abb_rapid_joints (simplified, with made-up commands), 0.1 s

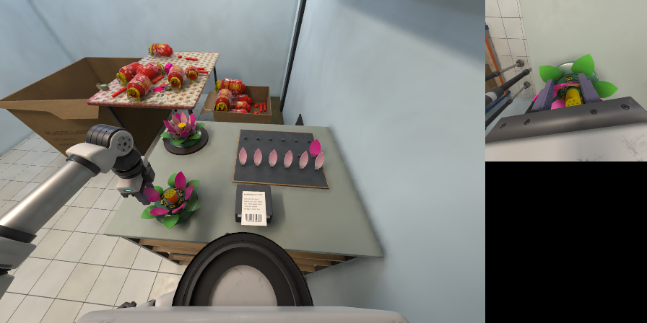R joints -109 97 84 122 84 95 67, 504 308 97, -6 6 -100, 99 17 -4, 47. Torso joints 582. Base. Head 0 50. Camera 247 0 569, 64 0 -77, 0 -100 0
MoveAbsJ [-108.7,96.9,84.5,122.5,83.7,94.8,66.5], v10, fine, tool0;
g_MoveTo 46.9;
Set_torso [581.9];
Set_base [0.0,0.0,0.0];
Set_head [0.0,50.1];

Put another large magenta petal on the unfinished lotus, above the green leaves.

MoveAbsJ [-108.8,96.3,85.5,122.9,84.8,94.1,66.4], v80, fine, tool0;
g_MoveTo 41.0;
Set_base [0.0,0.1,0.0];
